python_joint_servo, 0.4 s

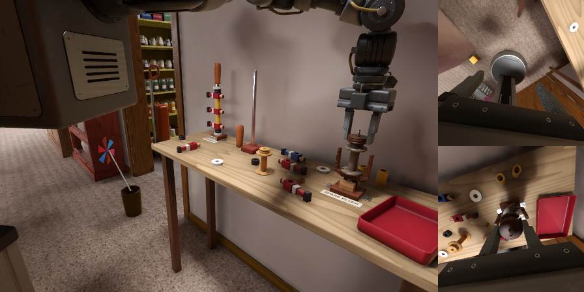R joints 101 20 106 93 70 9 -161, 379 -639 902, 1 0 -100, -67 -75 0, 45. L joints 137 3 -106 133 -47 26 -137, 314 38 1068, 0 0 -100, 0 -100 0, 110. Torso joints 715. Camera -251 -378 1081, 93 15 -33, 16 -99 -1
right.servo_j([1.771, 0.345, 1.847, 1.625, 1.217, 0.164, -2.816])
right.gripper.move(0.045)
left.servo_j([2.397, 0.058, -1.856, 2.317, -0.827, 0.452, -2.399])
left.gripper.move(0.110)
torso.move(0.715)

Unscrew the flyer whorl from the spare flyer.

right.gripper.move(0.056)
